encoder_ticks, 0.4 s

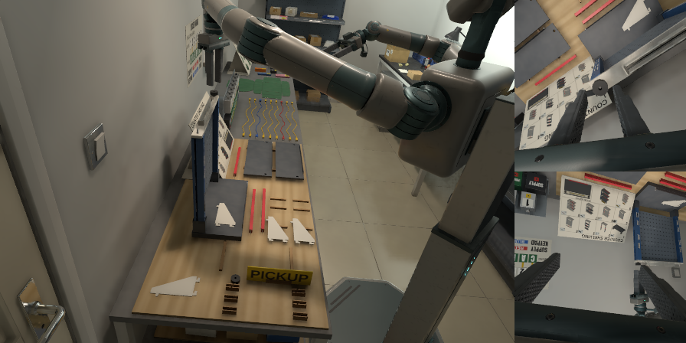R joints 94 59 -85 93 -50 46 145, 713 -222 501, 38 80 -47, -87 48 13, 126. L joints 111 34 -105 56 106 -97 40, 749 366 473, 0 0 -100, -34 94 0, 42. Torso joints 779. Base. Camera -261 1096 861, 61 -60 -53, -67 -74 7
3114,2719,1086,3111,1480,2575,3697,126,3315,2437,852,2685,3254,942,2507,42,779,0,0,2048

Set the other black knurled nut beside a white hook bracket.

3114,2720,1086,3112,1480,2575,3698,126,3337,2473,847,2766,3262,943,2548,46,779,0,0,2048
